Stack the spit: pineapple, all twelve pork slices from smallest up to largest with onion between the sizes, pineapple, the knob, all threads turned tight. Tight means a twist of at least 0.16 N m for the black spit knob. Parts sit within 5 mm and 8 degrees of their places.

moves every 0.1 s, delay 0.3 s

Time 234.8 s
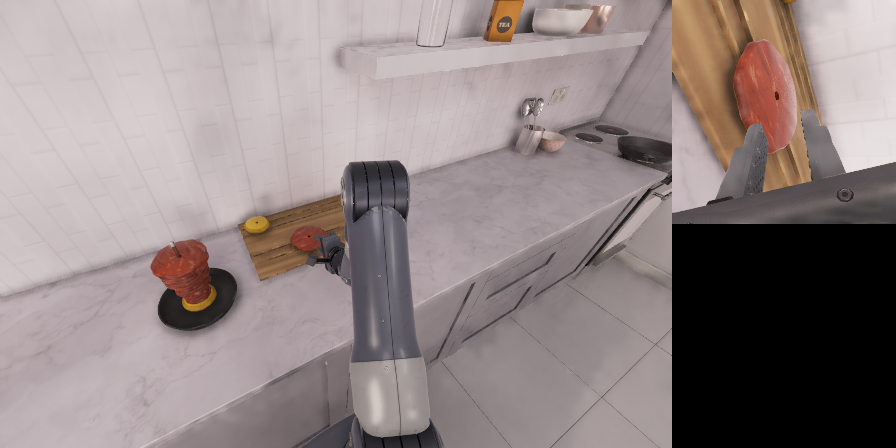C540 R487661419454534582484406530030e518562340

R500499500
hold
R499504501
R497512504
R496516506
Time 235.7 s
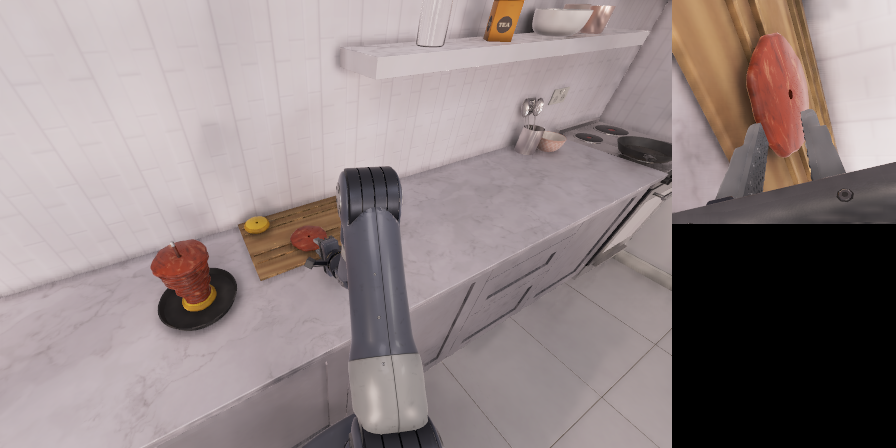C540 R486666422455534583484406530030e516567343

R496496506
R496495507
R496496508
R497498507
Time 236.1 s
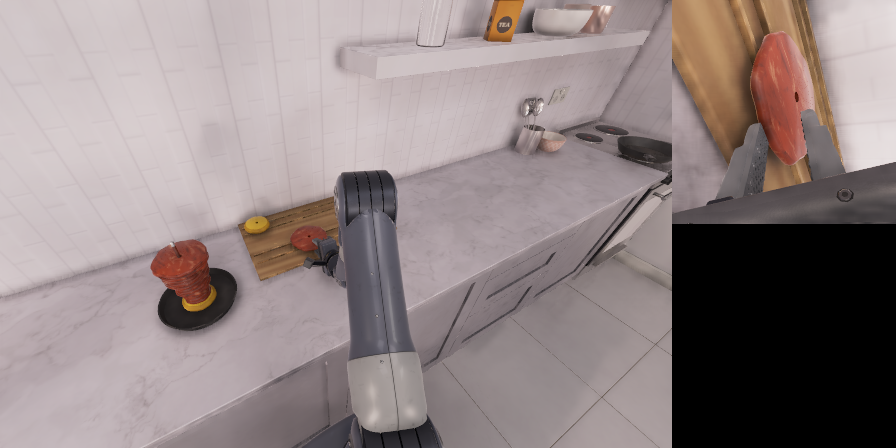C540 R485668424455534583484406530030e515570346

R497498507
R497499505
hold
R501500498
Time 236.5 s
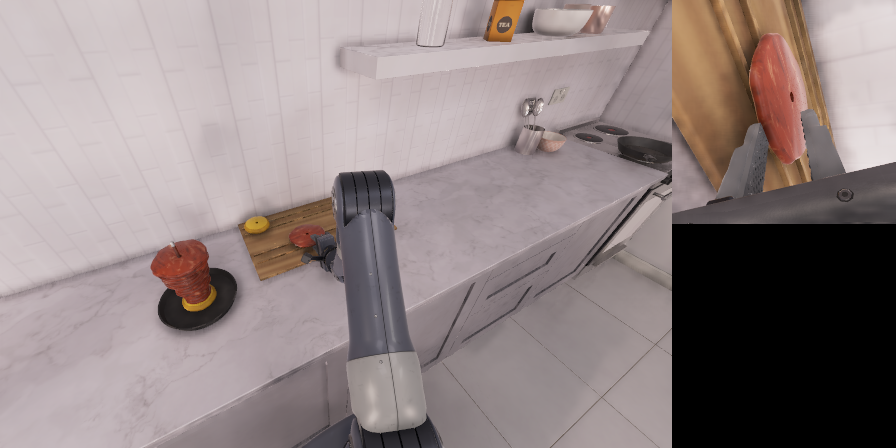C540 R483666428455534583484406530030e514570346

R502503496
R502505497
R501506498
R501504499
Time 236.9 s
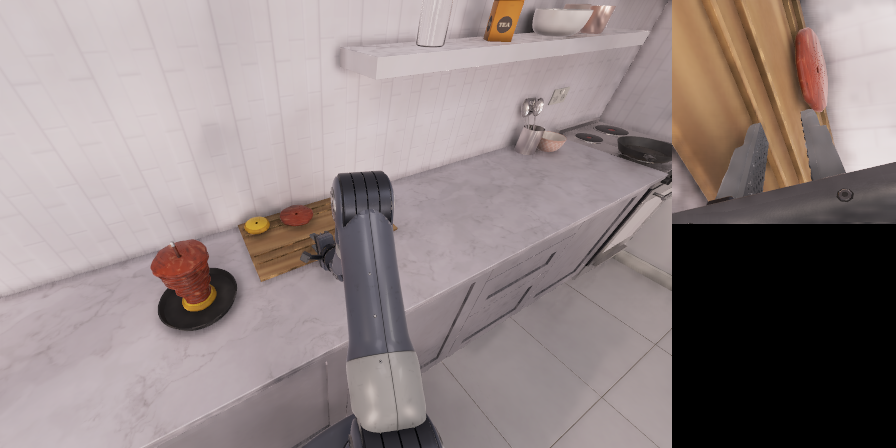C540 R483667429455534583484406530030e514570346

hold
hold
R501493500499500500500
R501486502497500499511
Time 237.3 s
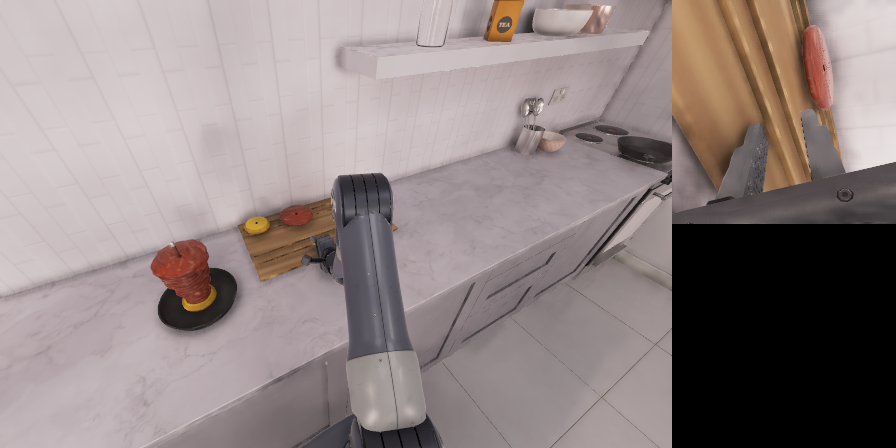C540 R483669428455534583484406530029e514572347

R498482510495500497500
R493484518494499496500
R487489527494499497500
R485495535495500498500
R484501538496500498500
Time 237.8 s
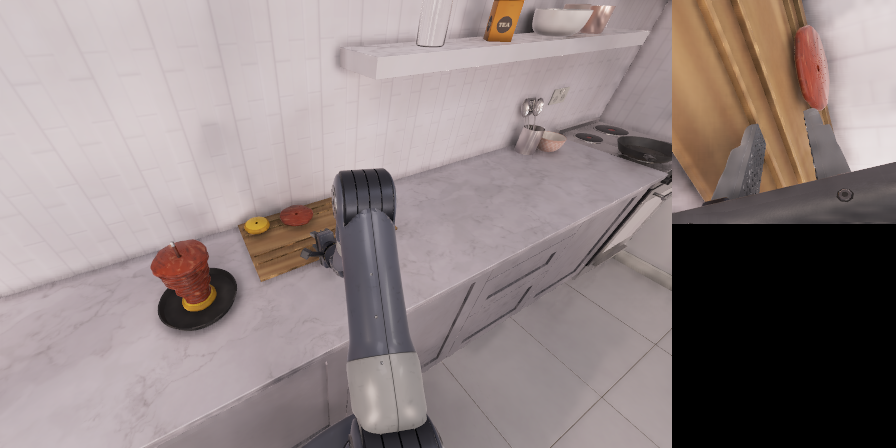C540 R483664430456539581482408534038e514568344

R485505535497500498500
R487506527497500498500
R491506518
R496503508
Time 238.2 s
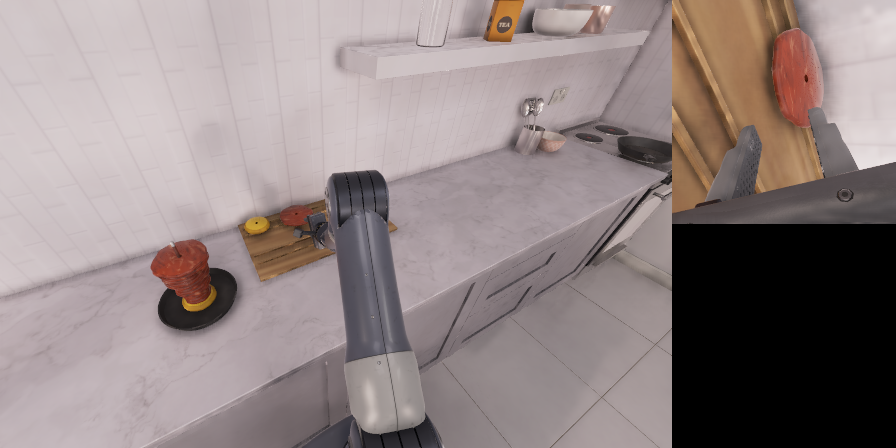C540 R476662445457547577478412541040e511571346

R499501502500500500500
R500499499
hold
hold
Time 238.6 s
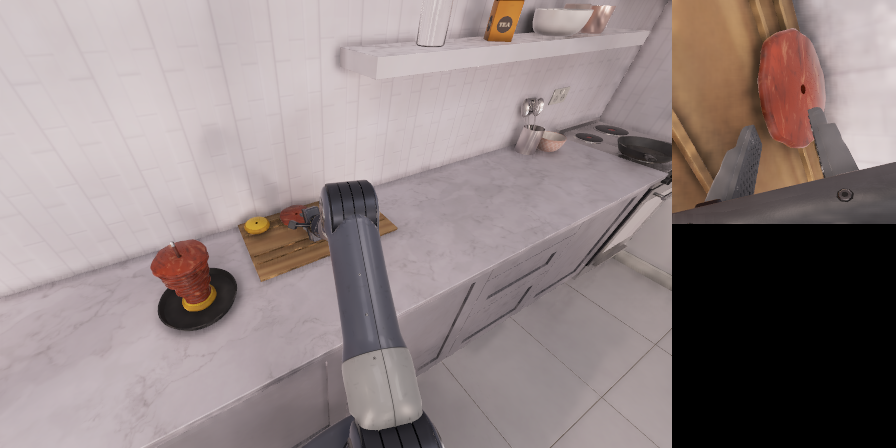C540 R472665453458550576476413543040e509577349

hold
R500499499
R499500499
hold
R500499499
hold
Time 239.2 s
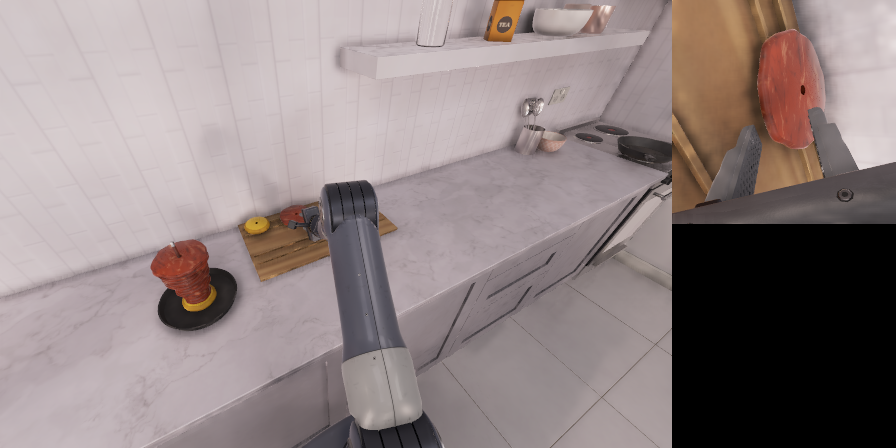C540 R472664453458550576476413544040e509577349

hold
R501500500
R500502501
R500504502499501500500
R500504502
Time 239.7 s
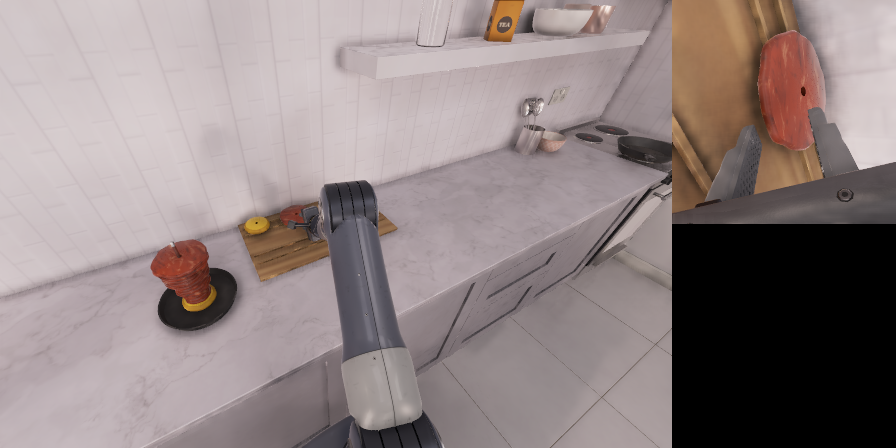C540 R472665453458550576476413544040e509577350

R500504502
R499503502
R498502503
R498502503
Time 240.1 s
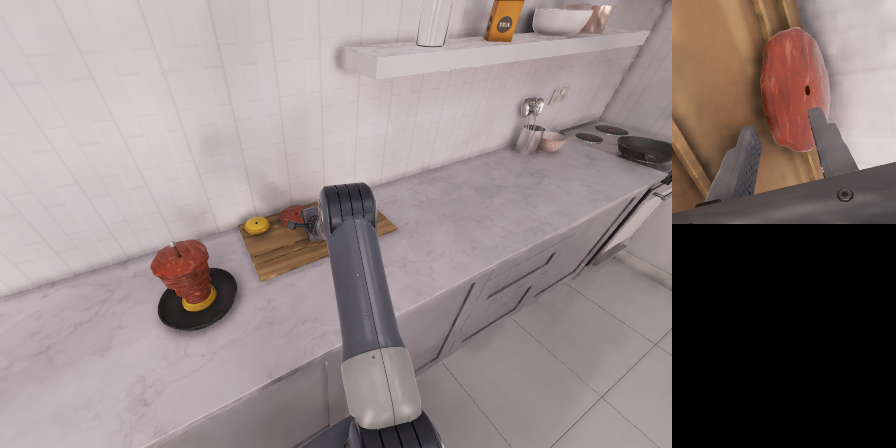C540 R471667455459551576476414545040e508579350

R499502503
R500499499
R501500498
hold
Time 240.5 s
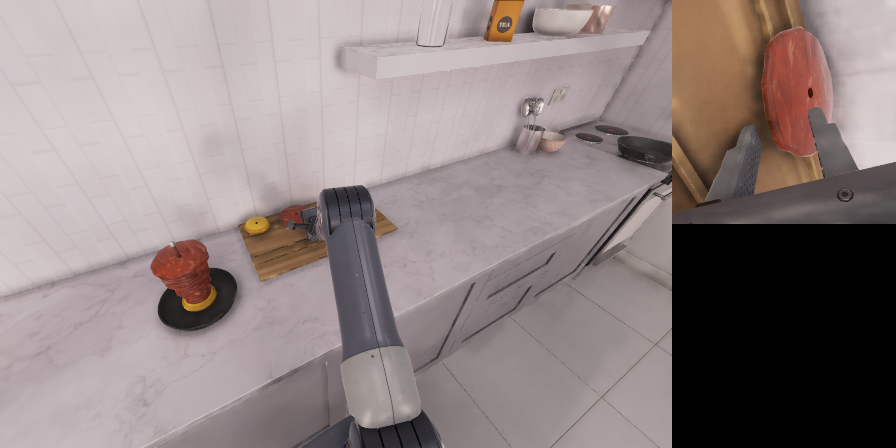C540 R471668456459551576476414545040e508581352

hold
hold
hold
hold
R501500500
